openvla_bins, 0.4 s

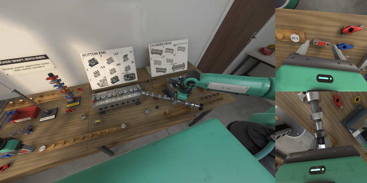R 257 65 638, -11 62 78, 32 -72 62, 22. L -680 349 540, 0 66 76, -98 15 -12, 83. Base. Camera 1477, 0 -65 -76

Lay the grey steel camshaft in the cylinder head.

88 118 114 128 164 171 0 128 128 128 128 128 128 192 128 128 128
